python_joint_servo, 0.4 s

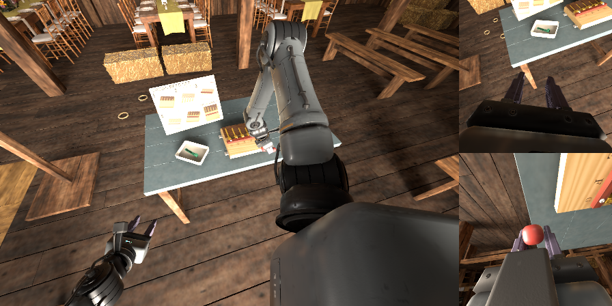R joints -25 118 -55 111 -32 -3 77, 48 -661 118, -38 -23 -89, 48 -88 2, 35. L joints 72 19 -87 100 -38 -13 -121, 469 -165 251, 18 -75 -63, -96 -1 -27, 44. Torso joints 544. Head -81 53. Camera 172 -73 819, 10 -59 -80, -99 -16 0
right.servo_j([-0.442, 2.064, -0.958, 1.941, -0.555, -0.057, 1.341])
right.gripper.move(0.035)
left.servo_j([1.263, 0.334, -1.515, 1.737, -0.658, -0.227, -2.117])
left.gripper.move(0.044)
torso.move(0.544)
head.move(-1.411, 0.925)

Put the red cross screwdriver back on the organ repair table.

right.servo_j([-0.662, 1.742, -0.761, 1.604, -0.847, -0.315, 1.126])
right.gripper.move(0.026)
